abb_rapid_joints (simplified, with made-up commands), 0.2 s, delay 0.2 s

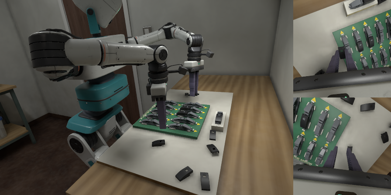R joints 108 38 -109 106 -79 78 47, 439 -158 85, 0 0 -100, 31 -95 0, 34. L joints 106 38 -110 94 108 -73 37, 490 153 86, -1 -15 -99, -25 -96 15, 20. Torso joints 303. Base. Camera 667 -684 426, -44 82 -37, 89 43 -12
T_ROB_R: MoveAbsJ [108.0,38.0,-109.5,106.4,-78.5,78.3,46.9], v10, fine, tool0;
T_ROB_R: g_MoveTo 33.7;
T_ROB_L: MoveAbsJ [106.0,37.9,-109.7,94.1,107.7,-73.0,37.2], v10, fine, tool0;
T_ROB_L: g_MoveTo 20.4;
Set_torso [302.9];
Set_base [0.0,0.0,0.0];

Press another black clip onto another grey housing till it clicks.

T_ROB_R: MoveAbsJ [106.6,45.5,-111.3,110.1,-82.3,77.3,39.0], v150, fine, tool0;
T_ROB_L: MoveAbsJ [104.5,35.2,-110.1,95.3,107.2,-69.6,52.8], v80, fine, tool0;
T_ROB_L: g_MoveTo 0.3;
